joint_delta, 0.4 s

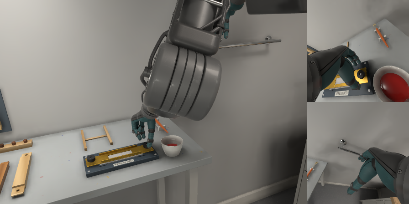R joints 99 29 -104 132 -128 90 -57, 408 -22 394, 6 12 -99, 97 -24 2, 96, tips 15 -12 123, 21 106 124, 4 106 125, -13 107 122. L joints -39 29 -3 116 -9 -44 49, 304 348 53, 0 1 -100, -95 -31 0, 57, tips -3 -1 121, 24 -73 126, 6 -73 126, -10 -41 66. Torso joints 606. Camera -427 551 477, 89 -29 -35, -33 -94 -5

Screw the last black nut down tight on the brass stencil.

L483492505486487530505482t518481503i500499500m500500500r500500500
